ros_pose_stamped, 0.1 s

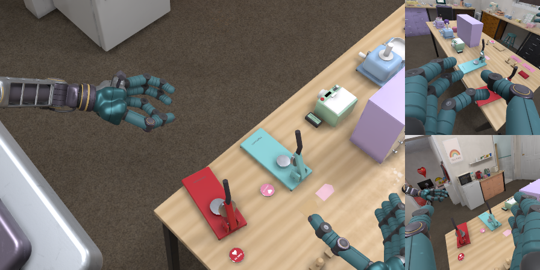R 385 -751 480, 93 36 -7, 32 -90 -29, 202, tips 0 -119 232, 37 116 235, 0 116 235, -37 116 235. L 794 -225 362, 14 -92 -37, -97 -20 12, 44, tips 0 37 232, 37 -52 235, 0 -36 234, -37 31 202. Camera -164 -357 1701, 54 1 -84, 3 -100 1
right_pose: {position: {x: 0.3852, y: -0.7508, z: 0.4805}, orientation: {x: -0.732, y: -0.026, z: -0.644, w: 0.221}}
right_gripper: {position: 0.2017}
right_thumb: {thumb_x: 0.0000, thumb_y: -0.1190, thumb_z: 0.2321}
right_index: {index_x: 0.0368, index_y: 0.1163, index_z: 0.2347}
right_middle: {middle_x: 0.0000, middle_y: 0.1163, middle_z: 0.2347}
right_ring: {ring_x: -0.0368, ring_y: 0.1163, ring_z: 0.2347}
left_pose: {position: {x: 0.7935, y: -0.2255, z: 0.3621}, orientation: {x: 0.662, y: -0.498, z: 0.400, w: 0.392}}
left_gripper: {position: 0.0440}
left_thumb: {thumb_x: 0.0000, thumb_y: 0.0367, thumb_z: 0.2322}
left_index: {index_x: 0.0368, index_y: -0.0518, index_z: 0.2348}
left_middle: {middle_x: 0.0000, middle_y: -0.0357, middle_z: 0.2342}
left_ring: {ring_x: -0.0368, ring_y: 0.0308, ring_z: 0.2018}

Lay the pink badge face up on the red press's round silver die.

right_pose: {position: {x: 0.3849, y: -0.7510, z: 0.4805}, orientation: {x: -0.731, y: -0.027, z: -0.645, w: 0.222}}
left_pose: {position: {x: 0.7996, y: -0.2755, z: 0.3358}, orientation: {x: 0.670, y: -0.529, z: 0.377, w: 0.360}}
left_gripper: {position: 0.0441}
left_thumb: {thumb_x: 0.0000, thumb_y: 0.0364, thumb_z: 0.2323}
left_index: {index_x: 0.0369, index_y: -0.0522, index_z: 0.2351}
left_middle: {middle_x: 0.0000, middle_y: -0.0364, middle_z: 0.2349}
left_ring: {ring_x: -0.0369, ring_y: 0.0323, ring_z: 0.1978}
